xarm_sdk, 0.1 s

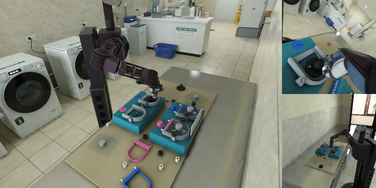R 287 -411 121, 0 0 -100, 45 89 0, 10, tips 12 26 104, 20 48 106, 4 49 105, -9 36 47, -18 35 43. Base. Camera 136 -1253 691, 7 83 -55, 99 -11 -5
arm.set_servo_cartesian([287.2, -411.3, 121.3, -179.9, 0.1, 153.1])
arm.set_gripper_position(100)
arm.move_thumb(12.4, 26.0, 104.2)
arm.move_index(20.2, 47.8, 105.6)
arm.move_middle(4.3, 48.5, 105.1)
arm.move_ring(-8.6, 35.9, 47.1)
arm.move_little(-18.3, 35.4, 42.6)
base.move(0.0, 0.0, 0.0)

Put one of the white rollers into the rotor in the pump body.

arm.set_servo_cartesian([287.4, -411.5, 115.9, -180.0, 0.1, 153.1])
arm.set_gripper_position(0)
arm.move_thumb(13.4, 37.4, 100.7)
arm.move_index(18.9, 42.1, 103.7)
arm.move_middle(4.3, 42.2, 102.3)
arm.move_ring(-8.9, 35.3, 47.0)
arm.move_little(-18.0, 35.5, 42.5)
